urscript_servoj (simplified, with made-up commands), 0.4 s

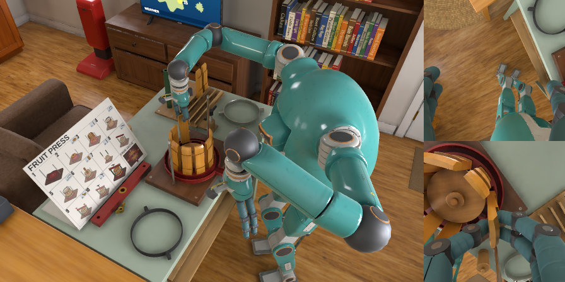R joints 90 61 -66 105 -86 98 -44, 455 -196 205, -2 -8 -100, 30 -95 8, 5, tips 0 -13 144, 12 9 146, -12 9 146. L joints 100 98 -59 112 -64 107 -28, 359 358 367, 1 -1 -100, 34 -94 1, 126, tips 0 75 145, 12 -74 147, -12 -74 147. Torso joints 472. Base. Camera 490 851 1129, -10 -69 -71, -99 14 0
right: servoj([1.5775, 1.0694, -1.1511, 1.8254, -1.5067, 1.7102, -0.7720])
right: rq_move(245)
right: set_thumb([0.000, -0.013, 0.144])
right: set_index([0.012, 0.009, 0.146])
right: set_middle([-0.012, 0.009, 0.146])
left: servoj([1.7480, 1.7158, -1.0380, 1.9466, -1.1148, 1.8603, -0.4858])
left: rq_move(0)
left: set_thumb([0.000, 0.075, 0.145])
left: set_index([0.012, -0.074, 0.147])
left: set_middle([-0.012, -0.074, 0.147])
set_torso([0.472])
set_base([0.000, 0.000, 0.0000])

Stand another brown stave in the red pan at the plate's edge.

right: servoj([1.5513, 1.0595, -1.1931, 1.8273, -1.5399, 1.6589, -0.7704])
right: rq_move(255)
right: set_thumb([0.000, 0.013, 0.129])
right: set_index([0.012, -0.010, 0.136])
right: set_middle([-0.012, -0.011, 0.136])
left: servoj([1.7461, 1.7124, -1.0401, 1.9447, -1.1165, 1.8593, -0.4858])
